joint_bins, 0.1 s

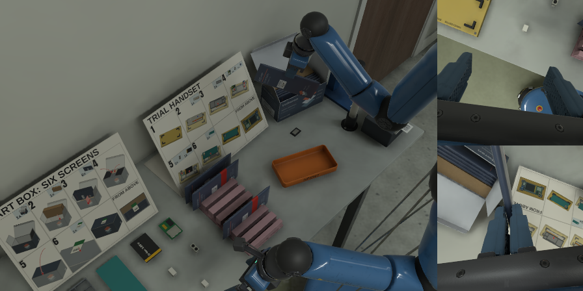R joints 19 8 119 -5 -112 -25, 472 -365 301, 21 -15 -97, -6 98 -17, 8. L joints 18 -16 127 9 -83 146, 419 292 230, 47 0 -88, -26 -96 -14, 94. Torso joints 845. Base. Camera 311 774 1390, 20 -58 -79, -94 -33 0

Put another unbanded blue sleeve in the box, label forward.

140 129 127 130 129 89 17 128 128 128 128 128 128 255 128 128 128 128
